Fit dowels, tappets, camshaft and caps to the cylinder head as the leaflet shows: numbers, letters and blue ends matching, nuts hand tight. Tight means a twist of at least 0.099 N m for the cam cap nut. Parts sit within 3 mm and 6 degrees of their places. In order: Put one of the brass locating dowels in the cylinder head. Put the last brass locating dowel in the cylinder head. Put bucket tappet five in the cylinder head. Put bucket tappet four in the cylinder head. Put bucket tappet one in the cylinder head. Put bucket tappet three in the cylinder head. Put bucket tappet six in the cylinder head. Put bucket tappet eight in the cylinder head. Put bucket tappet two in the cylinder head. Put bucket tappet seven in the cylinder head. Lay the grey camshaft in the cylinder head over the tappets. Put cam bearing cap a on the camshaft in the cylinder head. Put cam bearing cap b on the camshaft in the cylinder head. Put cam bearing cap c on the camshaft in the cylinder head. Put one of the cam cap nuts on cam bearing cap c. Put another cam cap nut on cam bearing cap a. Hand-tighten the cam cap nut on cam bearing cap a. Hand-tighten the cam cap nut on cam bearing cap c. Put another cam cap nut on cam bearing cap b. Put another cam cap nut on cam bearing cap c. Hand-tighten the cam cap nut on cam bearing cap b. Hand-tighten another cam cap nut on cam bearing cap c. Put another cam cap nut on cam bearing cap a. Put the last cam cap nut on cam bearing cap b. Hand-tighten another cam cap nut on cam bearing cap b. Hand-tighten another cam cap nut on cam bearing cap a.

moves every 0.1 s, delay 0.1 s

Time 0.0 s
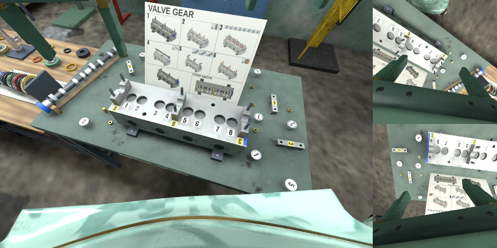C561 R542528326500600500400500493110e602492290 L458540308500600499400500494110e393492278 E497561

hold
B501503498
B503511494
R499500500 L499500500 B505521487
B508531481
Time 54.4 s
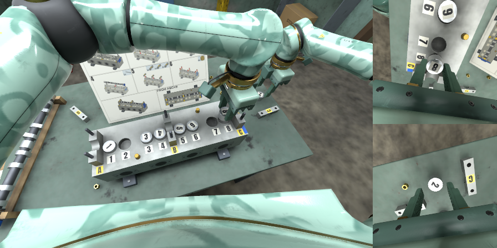C561 R578614357500600500528500404050e612547294 L528591312500600500473500596033e457527306 E497561

L500500499
R500501500
R500507499 L502502501
R500513498 L504504502499500500500
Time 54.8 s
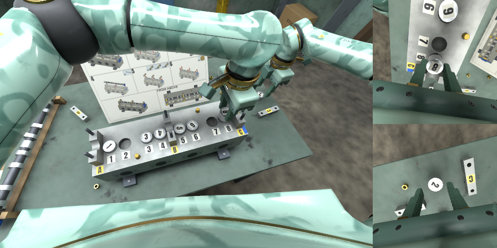C561 R578615357500600500528500404050e612547294 L529591312500600500473500596033e457527306 E497561

R500515499 L504508501
R500513499 L502510500
R500508499 L500510500
R500504499500500500460 L499508500
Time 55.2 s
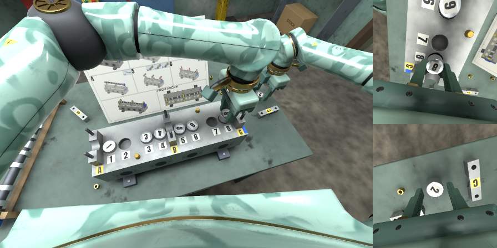C561 R578621356500600500528500404050e611550294 L530595313500600499473501596033e458530306 E497561

R500501500500500500460 L500510500
R500500500500500500460 L500512499
R500500499500500500490 L500508499
R500500499500500500490
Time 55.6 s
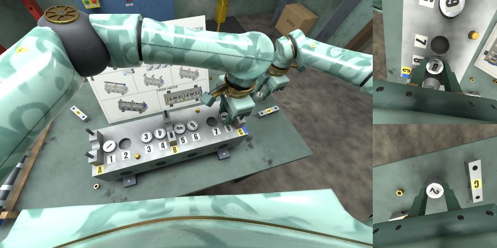C561 R578621357500600500528500404034e611551294 L530599313500600499473501596034e459533306 E497561

R500500500500500500490
R500500500
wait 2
R500487500 L500502500500500500512
R499473500 L500500500
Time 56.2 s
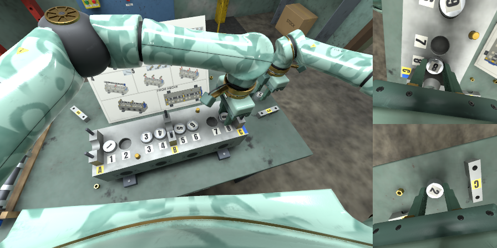C561 R578621356500600500528500404034e611551294 L530599313500600499473501596033e459533306 E497561

R496458498 L500494499
R492449495 L498484498500501500500
R485447492 L490472498500503500500
R477450488 L480463497500505501500
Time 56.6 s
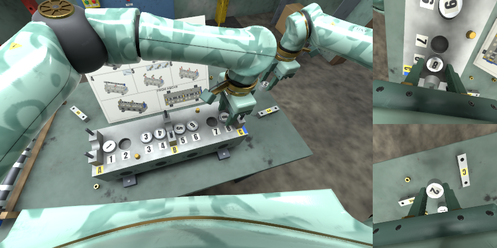C561 R575603355500600501528501404034e614543294 L529595313500600499474501597045e458531306 E497561

R469455484 L467465495500509501500
R463459481 L457472493500512501500
R458465478 L451479492500513502500
R455470477 L448483492500514502500
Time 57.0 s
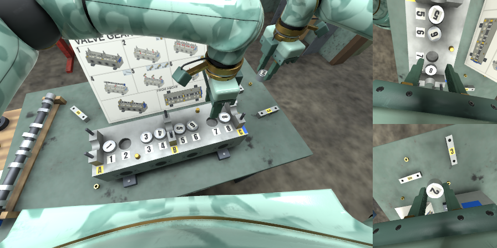C561 R562584348500600500528500404034e613535295 L514582311499600500488500599045e445522308 E497561

R453475476 L447488491499514502500e451498496
R452478475500500501500 L446491492499514502516
R451482474 L445494492499515502500
R450485473 L446494492500515502500
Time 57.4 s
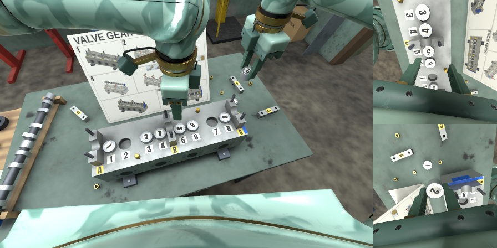C561 R543574338500600501528501404034e606531301 L492577307498600500509500600062e424520306 E497561

R449488473 L446496491500515503500
R449490474 L445498491500515503500
R450492473 L445500492500514502500e451510473
R450495473 L445501492500514502500e453513469
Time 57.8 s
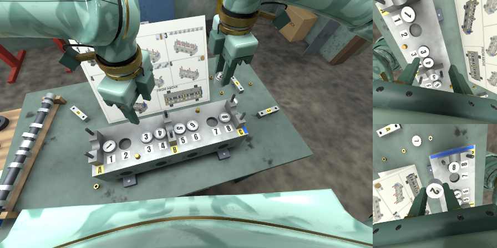C561 R521570327500600501528500404034e592529309 L469576304496600502530500595061e402521298 E497561

R449497473 L445502491500515503500
R449499473 L445503491500515502500
R450501474 L446504492500514502500
R450503474 L446505492501514502500
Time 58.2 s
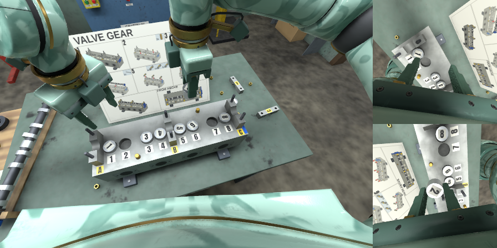C561 R499569315501600500528500404034e573529315 L446577301495600503550500587061e382526282 E497561

R450506473 L446507492501515502500
R450509473 L446508491501515502500
R451512474 L446510491501514502500
R452515475 L447512492501514502500
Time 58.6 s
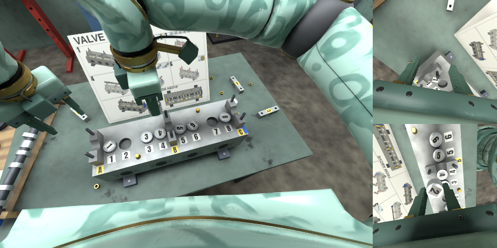C561 R478572304501600500528500404034e551531315 L424580298494600506568499574061e367532259 E497561

R454521476 L449515492501514502500
R458527478 L452519493501513502500
R469532484 L461523494501510502500
R480533490 L473525496501507501500
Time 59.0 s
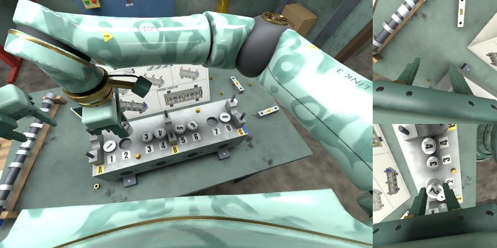C561 R459582294501600500528500404034e531537310 L402588295494599508581500559061e362532235 E497561

R491522496 L487516498500504501500
R498508499 L496505499
R501501500
R501500500
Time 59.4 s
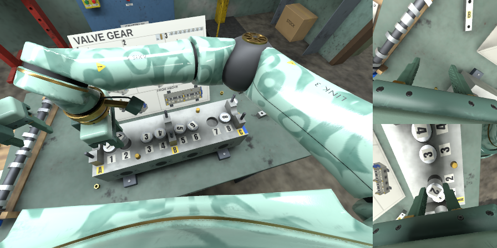C561 R455590292500600500528500404034e526542307 L397593294493599509583501555061e362531228 E497561

L501500500
hold
hold
R500500501
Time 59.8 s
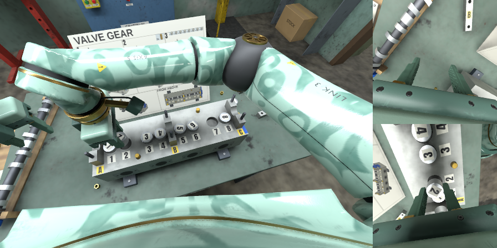C561 R456590293500600500528500404034e526543307 L397593294493599509583501555061e362531229 E497561

hold
hold
hold
R501500499500501500500
R502502499
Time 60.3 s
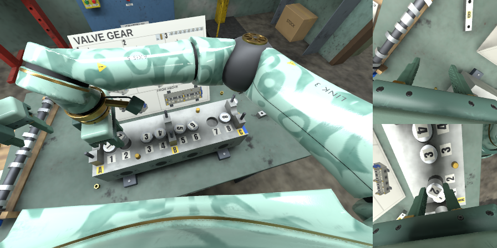C561 R455590293500600500528500404034e526543307 L397593294493599509583501555061e362531229 E497561

R502507499499500499500
R501510499
R500510499500500500500
R500508499
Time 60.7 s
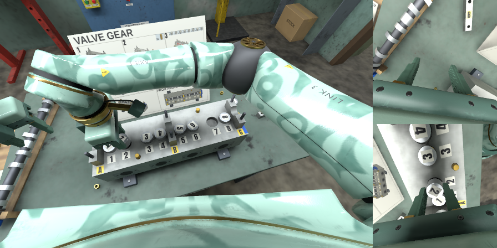C561 R456593293501600499527499404034e526544307 L397593294493599509583501555061e362531229 E497561

R500510500
R500512500
R501508500
R501503499
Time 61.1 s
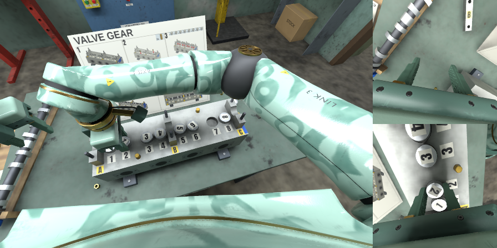C561 R456598293501600499527499404034e527547306 L397593294493599509583501555061e362531229 E497561

hold
hold
R500501500500500500512 L487501497501506500500
R500499500 L475504494501513500500
